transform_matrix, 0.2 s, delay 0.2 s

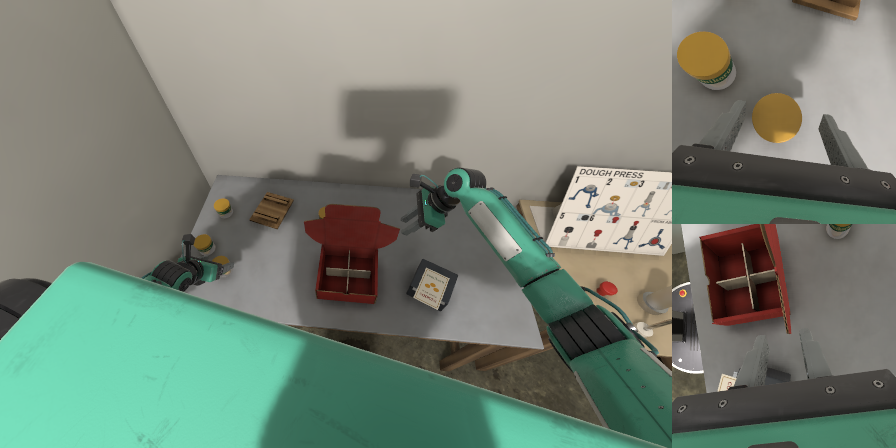R 626 -35 231, -10 47 -88, 98 20 -1, 34. L 416 510 79, 62 3 -78, 4 -100 -1, 80. Base. Camera 123 23 917, 54 16 -83, 29 -96 0
right matrix: -0.172 0.980 -0.103 0.626 0.862 0.200 0.465 -0.035 0.477 -0.008 -0.879 0.231; gripper: 0.034
left matrix: 0.782 0.042 0.622 0.416 0.030 -0.999 0.030 0.510 0.623 -0.005 -0.782 0.079; gripper: 0.080
base: 0.000 0.000 0.000

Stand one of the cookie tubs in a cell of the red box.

right matrix: -0.172 0.980 -0.103 0.626 0.861 0.201 0.466 -0.035 0.478 -0.008 -0.879 0.230
left matrix: 0.784 0.041 0.620 0.420 0.031 -0.999 0.028 0.515 0.620 -0.003 -0.784 0.062
